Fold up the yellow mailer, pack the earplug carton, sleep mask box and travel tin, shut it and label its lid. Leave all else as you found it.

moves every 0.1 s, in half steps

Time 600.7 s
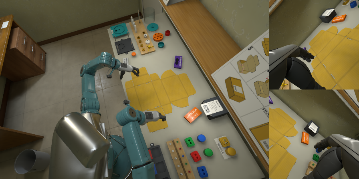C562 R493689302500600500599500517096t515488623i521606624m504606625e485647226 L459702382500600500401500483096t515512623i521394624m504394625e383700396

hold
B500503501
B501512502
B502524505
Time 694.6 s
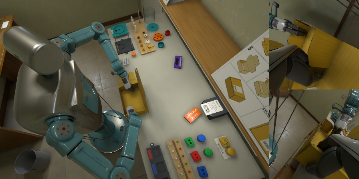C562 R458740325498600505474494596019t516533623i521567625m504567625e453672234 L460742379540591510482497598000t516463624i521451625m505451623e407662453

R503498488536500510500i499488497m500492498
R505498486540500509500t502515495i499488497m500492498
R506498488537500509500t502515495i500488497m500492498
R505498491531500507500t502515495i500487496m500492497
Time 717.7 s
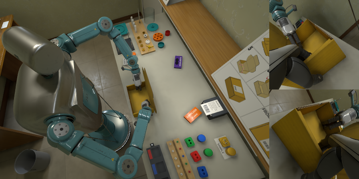C562 R490741335535594504474505596062t514508624i521585625m504585625e462671246 L470741381500600500473500596010t516468624i526443623m505442623e428644440

R498514497 Lt499513500i498483501m500486502
Lt499509501i498488502m500490502
Ri503504500 Li497495501m500495501
Li497499500
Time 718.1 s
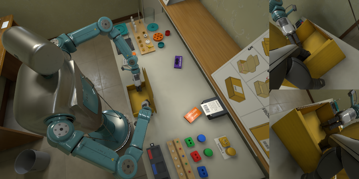C562 R490741335535594504474505596062t514508624i521584626m504585625e462670246 L470741381500600500473500596036t515479624i524428625m505429625e428644440

Li498500500
Ri503505500 L501500502501500494500e495500506
L501498502503502485500e496492505
L501496502505502481500
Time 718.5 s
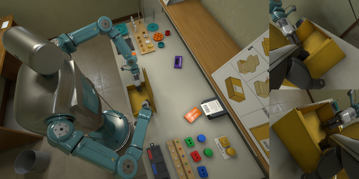C562 R490741335535594504474505596062t514508624i522585626m504585625e462670246 L470741381505600501474500596037t515479624i522428625m505428625e428644441

L503496500506502478500
Ri502505500 L503498500506500478500
L502498499506500478500
L502494499504502479500e512476486
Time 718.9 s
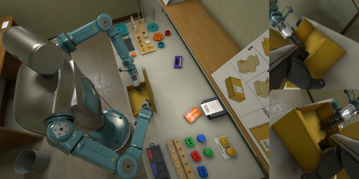C562 R490741335535594504474505596062t514508624i522585626m504585625e462670246 L471740381521598505474500597037t515479624i522428625m505428625e430638438

L503496500506502478500e502490499
Ri502505499 L502498503507500477500e495502506
L504496505511502456500e488518514
L507492502519504427500e467558536
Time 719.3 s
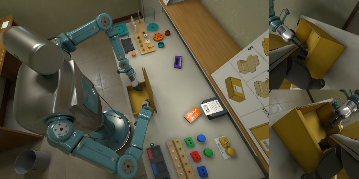C562 R490741334535594504474505596062t514508624i521586625m504585625e462670246 L473739382542590510475501597037t515479624i522428625m505428625e429637439

L507496502520504424500e453588544
Ri502505501 L506504505516500442500e450594534
L505514504510500467500e462572519
L502520503505500486500e476546508
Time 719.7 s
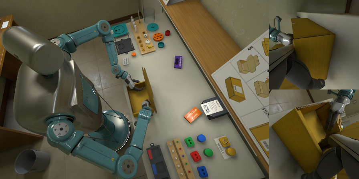C562 R490741334535594504474505596062t514508624i521585625m504585625e462670246 L475738382575564518477500597037t515479624i522428625m505428625e420654446

L501526502e486532501
R496512498 L500534503e487532500
R489494499 L499532506e489530499
R479466496496500501500i502504500
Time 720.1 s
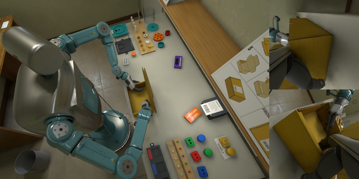C562 R489741334534594503474506596064t515508624i522589626m504585625e461670246 L475740381573566517477501597037t515479624i522428625m505428625e418657447

R478438494i501501500 L501520507
R477428490i499497500 L501508507e486520505
R479424483i498496500 L502496506e483516511
R481420472i498496500 L502486506e481508512
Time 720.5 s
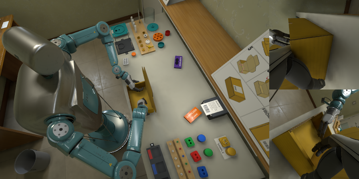C562 R484727332535594502474507596064t515508624i522588625m504585625e461665240 L475740382573566518476500597037t515479624i522428625m505428625e417657448

R480418465i499498500 L501484502e486504508
R481418462
R488444471
R496476488
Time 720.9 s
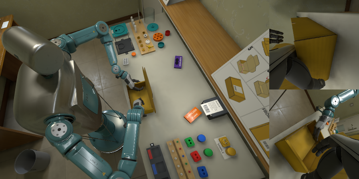C562 R481711324535594502474507596063t515508624i521586625m504585625e458656231 L475737382575563518477500597037t515479624i522428625m505428625e416657449

hold
hold
hold
R515478473507524509500t501496500i500504500m500504500 L490470497e488488514
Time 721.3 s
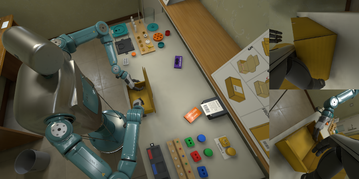C562 R481710324534594502475507597063t515508624i521586625m504585625e458656231 L475737382576563518477500597037t515479624i522428625m505428625e416658449

R531454448515546519500t501490500i500509500m500510500 L481438495e475478527
R539440432519558521500 L479420496498498501500e473466531
R539442432519558521500t500494500i500505500 L488422507494494505500
R531442433520558523500 L504424545481478517500
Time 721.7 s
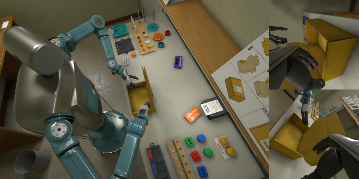C562 R488698310520598504516493598082t515498624i521595626m504595625e449649220 L471721383573566518473503596037t515479624i522428625m505428625e411651455

R524442433518558524500 L511428583466462531500
R516442432517558522500 L491434603457450539500
R512446437516552521500 L465438605453446541500e390444547
R508466461510534513500 L452442598453446541500e378462539
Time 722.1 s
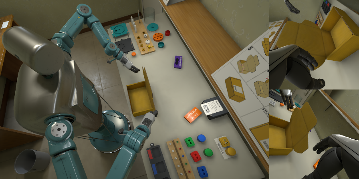C562 R491687297508599511554486583082t515498624i521595626m504595625e437642211 L467708404545588516439517577037t515479624i522428625m505428625e394637465

R503488485 L449444590455448540500e383470525
R502500499500502500500 L452448582458450540500
L459450577458452540500e411490509
R500502500 L472464555468464530500
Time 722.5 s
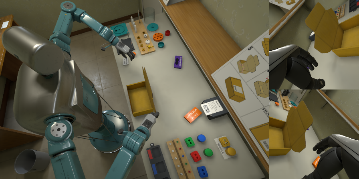C562 R491686296507599512556486581082t515498624i521595626m504595625e436641210 L457697420516599497412516545037t515479624i522428625m505428625e371632469

L486484524
hold
hold
hold
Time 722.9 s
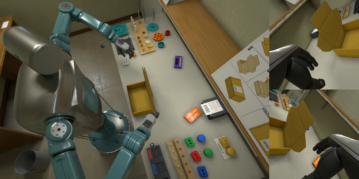C562 R491686296507599511556486581082t515498624i521595626m504595625e436641210 L456696422513599494410514541037t515479624i522428625m505428625e367633469

B500499501
B500496509
B501492522
L500500500 B501487537
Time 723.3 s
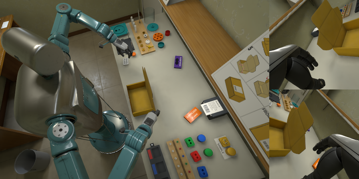C562 R493686300507599512553486584082t515498624i521595626m504595625e440641210 L452696423513599495408514537037t515479624i522428625m505428625e364633467

B502483549
B503480559
B503477567
B503475571
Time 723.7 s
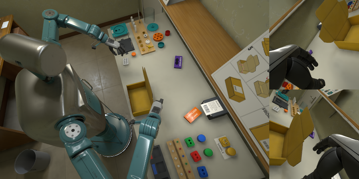C562 R501686314505599513536487592082t515498624i521595626m504595625e464641216 L438696428514599498403514519037t515479624i522428625m505428625e344633455

B504475571
B504476569
B503478563
B502482554
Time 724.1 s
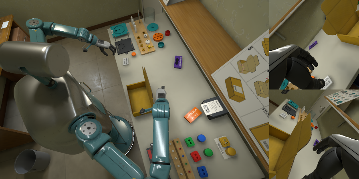C562 R506686331502599513516487598082t515498624i521595626m504595625e491641228 L421696430514599500401514499037t515479624i522428625m505428625e323633437

B502486543
B501490530
B500495515
hold
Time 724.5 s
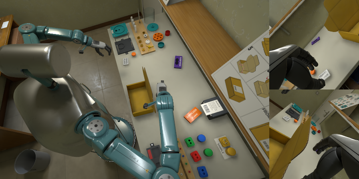C562 R507686338501599513509487599082t515498624i521595626m504595625e502641236 L415696430514599502401514492037t515479624i522428625m505428625e315633427

hold
hold
hold
hold
hold
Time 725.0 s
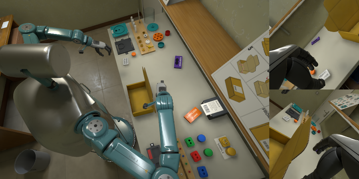C562 R507686338501599514509486599082t515498624i521595626m504595625e501641236 L415696430514599501401514492037t515479624i522428625m505428625e315633428

R506504498499498498500
R535520490499486493500
R567540481501474484500
R584550475500470480500
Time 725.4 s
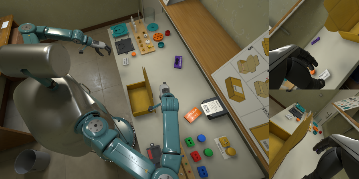C562 R514690336505599514499486599082t515498624i521595626m504595625e501641235 L415696430514599501401514492037t515479624i522428625m505428625e315633428

R587552475498468478500
R586552477500468477500
R584552475500466477500
R586552474498466478500
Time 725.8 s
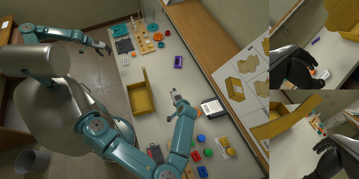C562 R532701331516597516475489596082t515498624i521595626m504595625e502644238 L415696430514599501401514492037t515479624i522428625m505428625e315633428

R587550475498466478500
R587550475500468477500
R586552474500468477500
R588552473500468477500
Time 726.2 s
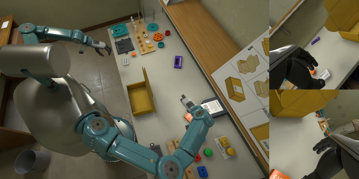C562 R551712326526594521451494587082t515498624i521595626m504595625e506651246 L415696430514599501401514492037t515479624i522428625m505428625e315633428

R583550476498470478500
R552530485499482486500
R521510494
hold
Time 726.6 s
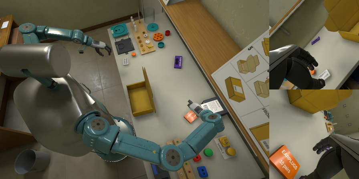C562 R562718323532591525439499579082t515498624i521595626m504595625e508657255 L415696431514599501401514492037t515479624i522428625m505428625e315633428

R502500499499500498500
hold
R500500500
R500522500
